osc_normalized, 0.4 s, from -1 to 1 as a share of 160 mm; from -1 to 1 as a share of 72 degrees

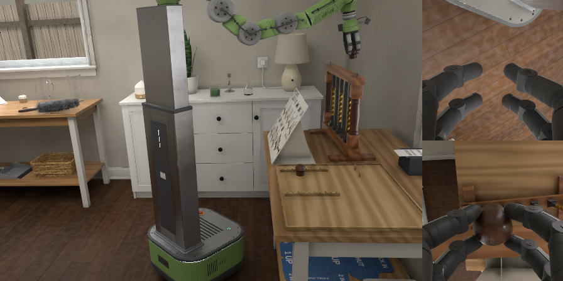R 599 -555 1208, 16 -8 -98, -73 -68 -6, 22, tips 18 -19 146, 18 19 146, -18 19 146, -18 -19 146. L 75 288 605, -36 -2 -93, -88 -33 34, 20, tips 18 18 146, 18 -18 146, -18 -18 146, -18 18 146. Base. Camera -1109 -1514 1402, 61 73 -31, 76 -65 -5

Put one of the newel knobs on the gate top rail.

[-0.001, 0.001, 0.002, 0.000, 0.000, 0.000, 0.91, 0.001, 0.019, -0.003, 0.000, -0.023, -0.008, 0.000, -0.028, -0.008, 0.000, 0.030, -0.010, 0.000, 0.000, 0.000, 0.000, 0.000, 0.000, 0.68, 0.000, 0.000, 0.000, 0.000, 0.000, 0.000, 0.000, 0.000, 0.000, 0.000, 0.000, 0.000, 0.107, 0.117, -0.014]
